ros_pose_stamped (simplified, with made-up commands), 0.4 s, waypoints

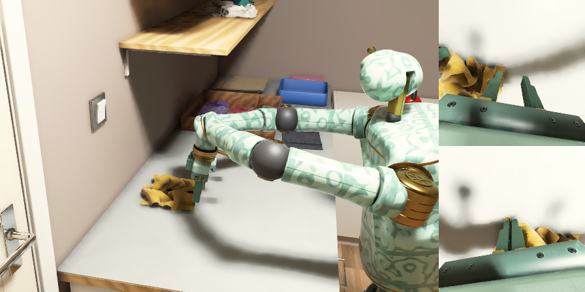R 666 -118 14, 8 4 -100, -47 88 -1, 2. L 641 40 69, 14 2 -99, -12 99 0, 38. Base. Camera 360 1218 740, 17 -90 -39, -98 -20 3
right_pose: {position: {x: 0.6661, y: -0.1181, z: 0.0141}, orientation: {x: -0.245, y: 0.969, z: 0.007, w: 0.045}}
right_gripper: {position: 0.0024}
left_pose: {position: {x: 0.6411, y: 0.0399, z: 0.0692}, orientation: {x: -0.058, y: 0.996, z: 0.005, w: 0.073}}
left_gripper: {position: 0.0375}
base: {forward: 0.0000, left: 0.0000, turn_left: 0.000}

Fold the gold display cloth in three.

right_pose: {position: {x: 0.6649, y: -0.1273, z: 0.0248}, orientation: {x: -0.218, y: 0.975, z: 0.011, w: 0.049}}
right_gripper: {position: 0.0031}
left_pose: {position: {x: 0.6471, y: 0.0346, z: 0.0660}, orientation: {x: -0.060, y: 0.996, z: -0.025, w: 0.065}}
